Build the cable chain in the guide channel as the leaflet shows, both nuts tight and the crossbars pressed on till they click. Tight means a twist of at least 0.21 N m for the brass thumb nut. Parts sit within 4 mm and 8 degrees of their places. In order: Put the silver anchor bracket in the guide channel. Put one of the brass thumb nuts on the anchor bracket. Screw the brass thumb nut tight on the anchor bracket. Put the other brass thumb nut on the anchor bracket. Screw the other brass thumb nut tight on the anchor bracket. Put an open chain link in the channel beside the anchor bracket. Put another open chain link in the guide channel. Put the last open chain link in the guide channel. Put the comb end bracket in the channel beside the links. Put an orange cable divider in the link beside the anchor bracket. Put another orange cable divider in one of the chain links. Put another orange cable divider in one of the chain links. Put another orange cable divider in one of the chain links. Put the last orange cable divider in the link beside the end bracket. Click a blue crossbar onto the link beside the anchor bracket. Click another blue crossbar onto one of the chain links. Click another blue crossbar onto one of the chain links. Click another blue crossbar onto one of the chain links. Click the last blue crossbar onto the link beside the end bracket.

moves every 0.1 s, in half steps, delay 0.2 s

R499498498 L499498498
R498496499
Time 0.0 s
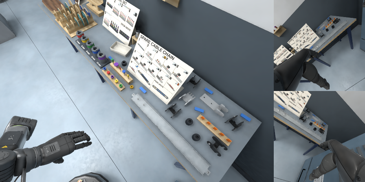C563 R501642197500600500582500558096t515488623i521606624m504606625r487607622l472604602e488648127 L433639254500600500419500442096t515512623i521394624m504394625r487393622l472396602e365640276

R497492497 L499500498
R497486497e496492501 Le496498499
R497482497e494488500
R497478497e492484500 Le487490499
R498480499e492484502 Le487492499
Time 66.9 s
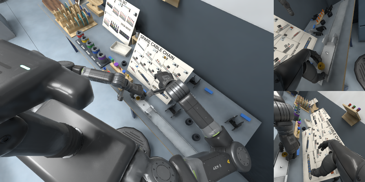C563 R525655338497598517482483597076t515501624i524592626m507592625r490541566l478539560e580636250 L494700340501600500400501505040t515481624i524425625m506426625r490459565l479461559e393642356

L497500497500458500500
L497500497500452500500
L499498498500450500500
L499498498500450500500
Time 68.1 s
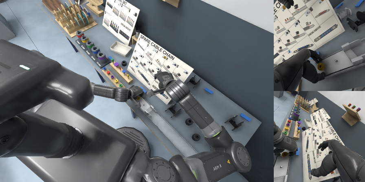C563 R525655338497598517482483597076t515501624i524592626m507592625r490541566l478539560e580635249 L494700340500600500440500420040t515481624i524426625m506426625r490460566l479461560e403663340

hold
hold
L498498499
Lt500498500i500502500m500502500
Lt500496500i500505500m500504500
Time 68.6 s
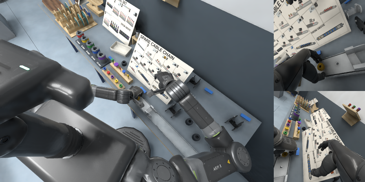C563 R525655338497598517482483597076t515501624i524592626m507592625r490541566l478539560e580635249 L494700339500600500446500416040t515481624i524426625m506426625r490460566l479461560e404664339

Lm500504500
Lt500496500i500505500m500504500
L498498501500502500500t500497500i500505500m500504500
L498498501500514500500t500497500i500505500m500504500
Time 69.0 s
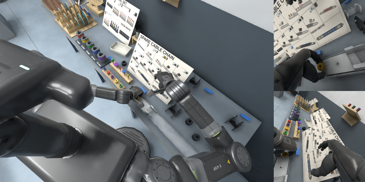C563 R525655338497598517482483597076t515501624i524592626m507592625r490541566l478539560e580635249 L494700339500600500445500416031t515477624i524431625m506430625r490460566l479461560e404664339

L498498501500530500500t500497500i500505500m500504500
L500498500500538500500t500496500i500505500m500504500e474474528
L498498499500538500500t500501500i500505500m500504500
L498500499500538500500i500499500m500504500
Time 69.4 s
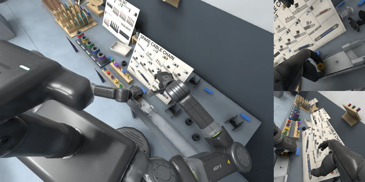C563 R525655338497598517482483597076t515501624i524592626m507592625r490541566l478539560e580636249 L494700339500600500432500427023t515474624i524437626m506435625r490460566l479461560e401661342

L498500499499538498500m500504500
L498500499500534500500i500500499m500504500
L498500499500530500500m500505500
L499500496500530500500t500494499i499504499m500502499l500500499
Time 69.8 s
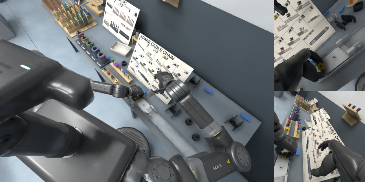C563 R525655338497598517482483597076t515501624i524592626m507592625r490541566l478539560e580636249 L494700340500600500416500445023t515476624i524435626m506439625r490460566l479461560e397657346

L499498496498530501500t501482496i498509498m500506497r500500498l500500498
L499498496498528501500t502473491i498514496m499511494r500500497l501500497
L497498497499528498500t503472490i498516495m499512493r500500497
L499498496499528498500t502476492i498515495m500510495r500500497l501499497
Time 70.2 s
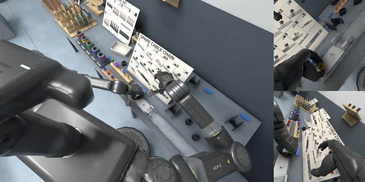C563 R525655338497599517482483597076t515501624i524592626m507592625r490541566l478539560e580636250 L494700340499600500406499467018t515472624i524436625m506442625r490460564l479461558e394651350

L499498496500528500500t503475491i497517494r500500497e500472521
L498498494500530500500r500500497l501499498
L498498494500530500500t503473490i497520493m500511495r500500497l500500498
L498498494498530501500l500500498
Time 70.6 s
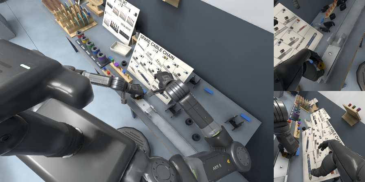C563 R525655338497599517482483597076t515501624i524592626m507592625r490541566l478539560e580636249 L494700340500600500401500484016t515470623i524436626m506444624r490460561l479460555e393648353

L498498494498526501500r500499497l500500498
L498500492500516500500
hold
Lm499509496r499499499l500499499
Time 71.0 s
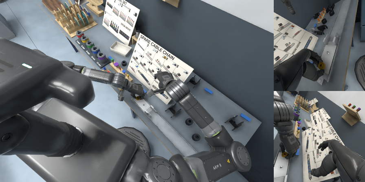C563 R525655339497599517482483597076t515501624i524592626m507592625r490541566l478539560e580636249 L494700340501600500400501504015t515470624i524436626m507445624r490459557l479460552e393642357

L496498493499502502500
hold
Lr500498499l500499499
L498498499500500500500
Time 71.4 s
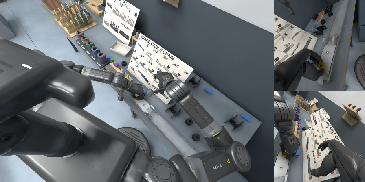C563 R525655338497599517482483597076t515501624i524592626m507592625r490541566l478539560e580636249 L494700340500600500400500505015t515470624i524436626m506445624r490458556l478459551e393642357

hold
hold
hold
L498498499500500500500
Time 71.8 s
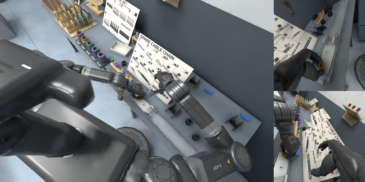C563 R525655338497599517482483597076t515501624i524592626m507592625r490541566l478539560e580636249 L494700340500600500400500505014t515470624i524436626m506445624r490457556l478458551e393642357

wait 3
Lt503476491i497518493m500508496
Lt502488496i498510497m500504498
Lt500501500i500500501m499500500
Li500499500m500499500
Lt500501500i500499500m500499500
Lt500501500i500498500m500498500
Lt500503500i500497500m500497500
Lt500508500i499492499m500486500r500501502l500501501
Lt500509500i499489498m501480500r500502506l501502505
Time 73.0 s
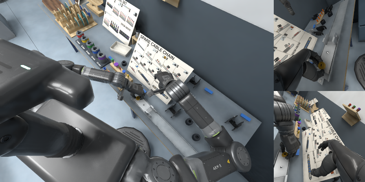C563 R525655338497598517482483597076t515501624i524592626m507592625r490541566l478539560e580636250 L494700340500600500400500505020t515472624i524432626m506442624r490457556l478458551e393642357

Lt500506500i499492499r500502504l500501504
Li500499500m500495501r500502506l501501506
L500498500i500503501m500502501r500501505
Ll501501504
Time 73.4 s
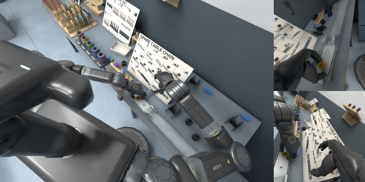C563 R525655338497599517482483597076t515501624i524592626m507592625r490541566l478539560e580636250 L494700340500600500400500505042t515480624i523423625m506424624r490459560l478460554e393642357

L499498496500488500500t500500501r500500502
L498498492500470500500
L498500492500458500500r500500501
L499500496500452500500
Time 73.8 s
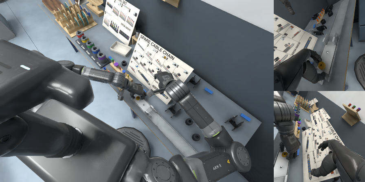C563 R525655338497599517482483597076t515501624i524592626m507592625r490541566l478539560e580636250 L494700340500600500400500499041t515481624i523426626m506426625r490460565l479461559e393644355

L498500499501448502500
L499500498501448502500
L499500498502448499500
L499500498502448499500
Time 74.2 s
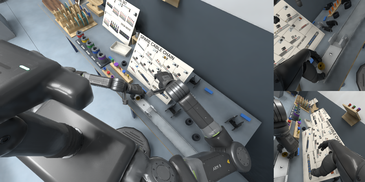C563 R525655338497598517482483597076t515501624i524592626m507592625r490541566l478539560e580636250 L493700339500600499406499465041t514481625i523426626m506426625r490460566l479461560e394652350

L498500499500448500500e528534474
L499500498501450502500i501500499
L499500498501454502500
L499498498501456502500
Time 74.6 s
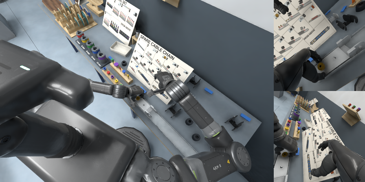C563 R525655338497598517482483597076t515501624i524592626m507592625r490541566l478539560e580636250 L494700339500600499426500433040t515481625i523426626m506426625r490460566l479461560e399660344

L498498499500470500500
Li499500501
hold
hold
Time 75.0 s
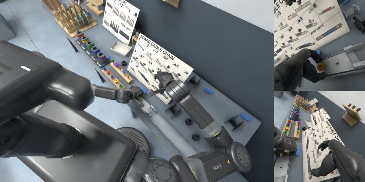C563 R525655338497598517482483597076t515501624i524592626m507592625r490541566l478539560e580636250 L494700339500600499445500417040t515481625i524426625m506426625r490460566l479461560e404664340

hold
L500500500
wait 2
Lt500498500i500504500m500503500
Li500506500m500505500
L499500498i500506500m500505500
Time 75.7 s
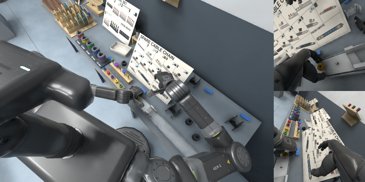C563 R525655338497598517482483597076t515501624i524592626m507592625r490541566l478539560e580636250 L494700339500600500445500416040t515482625i523427626m506427625r490460566l479461560e404664340

L499500498500514500500i500501500m500505500
L498500499500530500500i500500499m500505500
L498500499500538500500m500505500
L498500499500538500500m500505500e474470528
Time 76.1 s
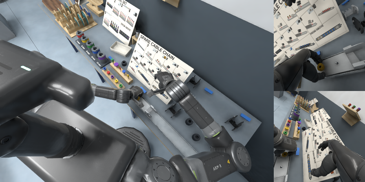C563 R525655338497598517482483597076t515501624i524592626m507592625r490541566l478539560e580636250 L494700339500600500437500422033t515480625i523430626m506433625r490460566l479461560e402662341

L498500501500538500500t500501500m500505500
L498500501500538500500m500505500
L498500501500536500500t500493499i500502500m500502499
L498500499499532498500t501481496i499507499m500506497r500500498l500499498
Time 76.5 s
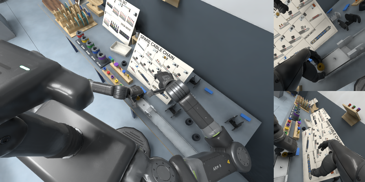C563 R525655338497598517482483597076t515501624i524592626m507592625r490541566l478539560e580636249 L494700339499600500418499442030t516480625i524429625m506439626r490460566l479461560e398657346

L498500499499528498500t502472491i499512497m499511494r500500497l500500497
L498498499500528500500t502474491i499512497m499512494r500500497l501500497
L499498498500528500500t501478493m499514494r500500497l501500497
L501498498500530500500t500484496i499506499m500511496r500500497
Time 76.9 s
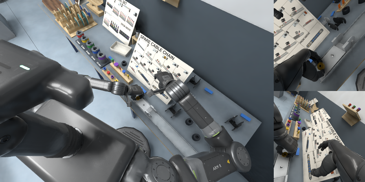C563 R525655338497599517482483597076t515501624i524592626m507592625r490541566l478539560e580636250 L493700339499600500408499462018t517471623i523435624m506440624r490460563l479461557e394652350

L501498498499530498500t499484495r500500497l500500498
L499498498499528498500r500500497l500500498
L499498498500528500500l500499498
L499498498500528500500t499483495r500499497l500499498
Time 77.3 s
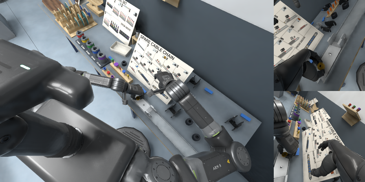C563 R525655338497599517482483597076t515501624i524592626m507592625r490541566l478539560e580636250 L494700339500600500402500482018t517471624i523436625m506441625r490460560l479461554e393648353

L499498498500528500500
L498498499500526500500
L498498499500518500500i500506498r499499499l500499499
hold
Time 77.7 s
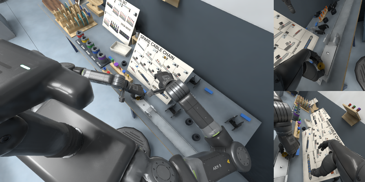C563 R525655338497599517482483597076t515501624i524592626m507592625r490541566l478539560e580636249 L494700339500600500400500502018t517471624i523436625m506441625r490459557l479460552e394643356

hold
Lt498483495r500498499
Lt498487497i499505499m500508497r500499499
Lt500496499i500502500m500503499r500501500
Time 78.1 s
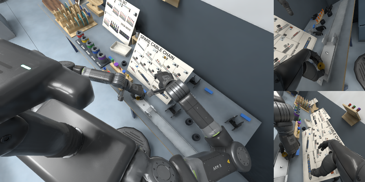C563 R525655338497598517482483597076t515501624i524592626m507592625r490541566l478539560e580636249 L494700339500600500400500505018t517471624i523436625m506441625r490458556l478459551e394643356

Lt500501500i500499500m500499500
Lt500501500i500499500
Lt500502500i500498500m500498500
Lt500502500i500498500m500498500
Lt500506500i500494500m500493500r500500502l500501501
Lt499509500i500492500m500485500r500500504l501502503
Lt498509500i500495500m500484499r500501503l501502505
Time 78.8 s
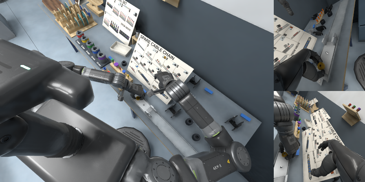C563 R525655338497599517482483597076t515501624i524592626m507592625r490541566l478539560e580636249 L494700339500600500400500505024t517474624i524432625m506438625r490459556l478459551e394643356

Lt499504500m500487499r500501506
Lt499500500m500496500
Lm500503501r500500504l500500502
L499498498500498500500t500498501i500499501m500505501
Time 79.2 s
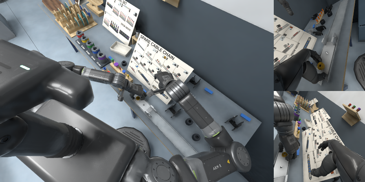C563 R525655338497599517482483597076t515501624i524592626m507592625r490541566l478539560e580636249 L494700339500600500400500505045t515483624i524426625m506420624r490460562l479461556e393643356

L499498498500482500500t500499500m500504500r500500502l500500502
L499500498500464500500t500499500m500503500e498522486
L498500499500454500500l500500502
L498500499500450500500
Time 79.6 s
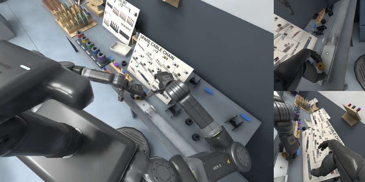C563 R525655338497599517482483597076t515501624i524592626m507592625r490541566l478539560e580636250 L494700339500600500400500496041t515481624i524426626m506425625r490460566l478461558e393645355

L499500498500450500500m500499500
L499500498502450499500i500500499m500499500
L500500500502448501500
L499500498501448502500
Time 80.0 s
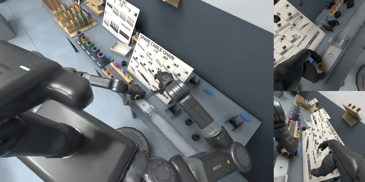C563 R525655338497598517482483597076t515501624i524592626m507592625r490541566l478539560e580636250 L494700339500600499408500462040t515481624i524426626m506426625r490460566l478461560e394653349

L499500498500448500500
L499498498500450500500e534532474
L499498498501454502500
L499500498502462501500
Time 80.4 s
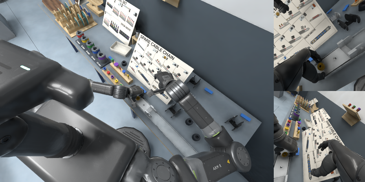C563 R525655338497598517482483597076t515501624i524592626m507592625r490541566l478539560e580636250 L494700339500600499428500430040t515481624i524426625m506425625r490460566l478461560e400661343

L499500498502476499500
hold
hold
hold
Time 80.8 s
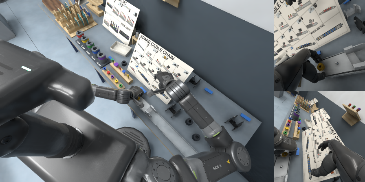C563 R525655338497598517482483597076t515501624i524592626m507592625r490541566l478539560e580636250 L494700339500600500446500416040t515481624i524426625m506425625r490460566l478461560e405664340

L499500498
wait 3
Lt501495500i500503500m500505500
L500500500
Li500503500m500505500
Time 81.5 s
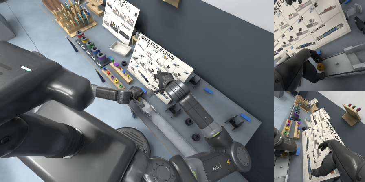C563 R525655338497598517482483597076t515501624i524592626m507592625r490541566l478539560e580636250 L494700339500600500446500416038t514480624i524427625m506427625r490460566l478461560e405664340

L500500500500500500500t500496500i500503501m500505500
Lt500496500i500503501m500505500
Lt500496500i500504500m500505500
L498500501t500501500i500506500m500505500
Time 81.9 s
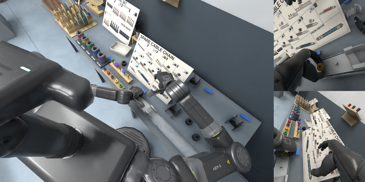C563 R525655338497598517482483597076t515501624i524592626m507592625r490541566l478539560e580636250 L494700339500600500446500416029t515476624i524430626m506434625r490460566l478461560e405664340

Li500506500m500505500
L498500501500508500500t500501500i500505500m500505500
L498500501500524500500i500506500m501500500
L498500499500534500500i500506500m500499500
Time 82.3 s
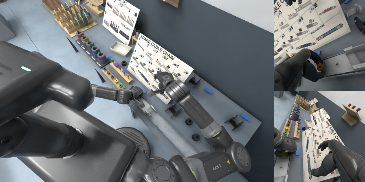C563 R525655338497598517482483597076t515501624i524592626m507592625r490541566l478539560e580636250 L494700339500600500444500417024t515477624i524437626m506439626r490460566l478461560e405664340

L497500497500538500500i500504500
L497500497500540500500t501487498i499506498m500507498r500500499l501500499e474470526
L497502497500540500500t502476493i498511495m500512495r500500497l501500497
L497502497500538500500t503470489i497516493m499515493
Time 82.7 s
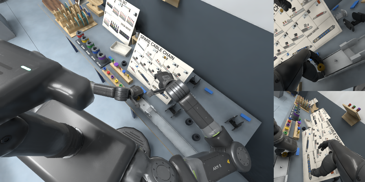C563 R525655338497598517482483597076t515501624i524592626m507592625r490541566l478539560e580636250 L494700339500600500425500434021t515475624i524439626m506439625r490460566l478461560e399659345

L497500497498534501500m499513494r500500497l501500497
L499500498498530501500t503471490i497518494m499514494r500500497l501499497
L499500498500528500500i497518493r500500497
L497500497500530500500r500500497l500500498
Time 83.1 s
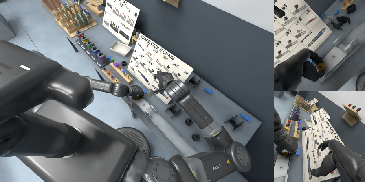C563 R525655338497598517482483597076t515501624i524592626m507592625r490541566l478539560e580636250 L494700339500600500411500454018t515473624i524439626m506442625r490460562l479461556e396654349

L497500497500530500500r500499497l500500498
L498500499498528501500
L498500499500530500500
L497500497500530500500r500499498l500499498
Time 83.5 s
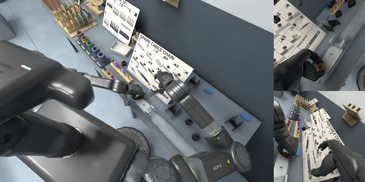C563 R525655338497599517482483597076t515501624i524592626m507592625r490541566l478539560e580636250 L494700339500600500404500474018t515473624i524439626m506442625r490460558l479460553e394650352

L496500499500528500500
L496500499500528500500
L496500499500530500500t502471489r499499499l500499499e503470520
L496500499500524500500
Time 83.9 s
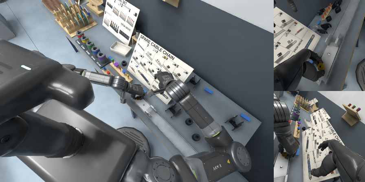C563 R525655338497598517482483597076t515501624i524592626m507592625r490541566l478539560e580636250 L494700339500600500400500495018t516473624i524439626m506442625r490459557l479459551e393645355

hold
hold
hold
Lt501485496i499509497m500507497
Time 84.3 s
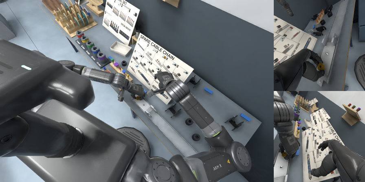C563 R525655338497598517482483597076t515501624i524592626m507592625r490541566l478539560e580636250 L494700339501600500400501505018t516473624i524438626m507441625r490458556l478458551e394642357

Lt500501500i500501500m500501500
Li500499500m500499500
Lt500501500i499499500m500499500
Lt500501500i499498500m500498500
Lt500503500i500498500
Lt500507500i500490499m500488499r500500503l500501503
Lt500507500i500486499m500485499r500501503
Lt500504500i500486499r500502507l501502506
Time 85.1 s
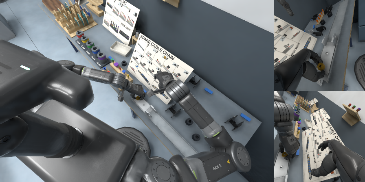C563 R525655338497598517482483597076t515501624i524592626m507592625r490541566l478539560e580636250 L494700339500600500400500505028t515478624i524434626m506435626r490458557l478459551e394642357

Lt499500500i500491499m500496500r500501505l500500504
Lt500499500m500501500r500500504
Li500502500r500500502l500500502
L499498498i500505501r500500502
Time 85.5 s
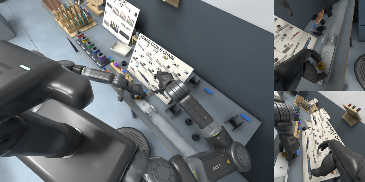C563 R525655338497599517482483597076t515501624i524592626m507592625r490541566l478539560e580636250 L494700339500600500400500505044t515481624i524420624m506425625r490460563l478460557e394642357

Li500505501m500501501r500500502
L499498498500490500500l501500501
L499498498500474500500i500502500
L498500499500460500500l501501501
